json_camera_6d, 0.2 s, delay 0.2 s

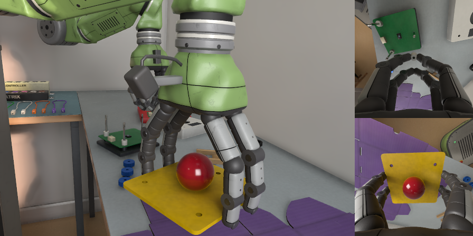R 20 75 323, -5 96 26, -70 -22 68, 110, tips 19 -63 147, 18 63 147, -18 63 147, -18 -63 147. L -66 -31 700, 2 99 16, 86 -10 50, 8, tips 18 11 146, 18 -12 146, -18 -5 146, -18 6 146. Base. Camera 270, 4 -96 -26
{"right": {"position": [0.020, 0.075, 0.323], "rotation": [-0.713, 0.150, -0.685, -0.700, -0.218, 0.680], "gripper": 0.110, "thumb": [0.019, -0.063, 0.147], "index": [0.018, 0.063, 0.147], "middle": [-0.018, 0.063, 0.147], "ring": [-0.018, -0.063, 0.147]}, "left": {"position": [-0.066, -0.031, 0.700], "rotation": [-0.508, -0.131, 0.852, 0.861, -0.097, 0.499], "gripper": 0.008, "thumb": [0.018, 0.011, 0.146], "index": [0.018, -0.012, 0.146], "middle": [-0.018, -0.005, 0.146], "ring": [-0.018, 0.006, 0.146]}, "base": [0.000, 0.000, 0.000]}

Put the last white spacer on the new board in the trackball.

{"right": {"position": [0.020, 0.075, 0.323], "rotation": [-0.713, 0.149, -0.685, -0.700, -0.218, 0.680], "gripper": 0.096, "thumb": [0.019, -0.048, 0.149], "index": [0.018, 0.035, 0.149], "middle": [-0.018, 0.035, 0.149], "ring": [-0.018, -0.031, 0.149]}, "left": {"position": [-0.085, -0.037, 0.730], "rotation": [-0.508, -0.139, 0.850, 0.862, -0.095, 0.499], "gripper": 0.000, "thumb": [0.018, 0.001, 0.141], "index": [0.018, 0.003, 0.139], "middle": [-0.018, 0.011, 0.138], "ring": [-0.018, -0.009, 0.139]}, "base": [0.000, 0.000, 0.000]}
